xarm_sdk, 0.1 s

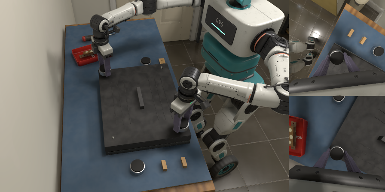R 634 -179 107, 0 -1 -100, -9 100 -1, 57. L 467 263 108, 1 0 -100, 93 38 1, 57. Base. Camera 901 807 1020, -30 -61 -74, -90 43 1
right.set_servo_cartesian([633.9, -179.2, 107.4, -179.6, 0.1, -175.0])
right.set_gripper_position(378)
left.set_servo_cartesian([466.9, 262.8, 108.0, 179.5, 0.2, 112.2])
left.set_gripper_position(377)
base.move(0.0, 0.0, 0.0)

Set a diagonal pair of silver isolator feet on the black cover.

right.set_servo_cartesian([634.5, -178.3, 105.4, -179.9, -0.3, -174.5])
right.set_gripper_position(321)
left.set_servo_cartesian([466.5, 264.1, 106.0, 179.7, 0.1, 112.1])
left.set_gripper_position(317)
base.move(0.0, -0.1, 0.0)
